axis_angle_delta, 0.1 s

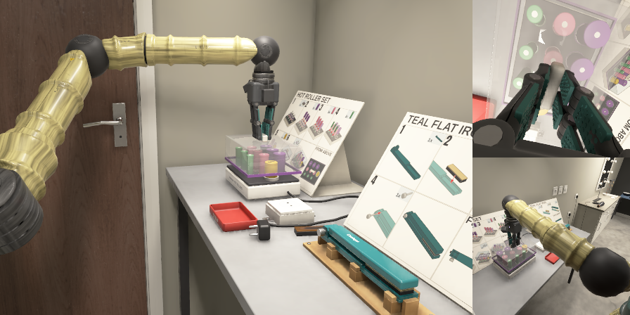R 649 -639 1019, 0 1 -100, 47 -88 0, 16. Camera -579 -791 1240, 96 18 -23, 18 -98 1

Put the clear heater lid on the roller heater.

position: 0.0 0.1 -0.3; rotation: -0.64 0.22 0.73 0.1; gripper: 0.0
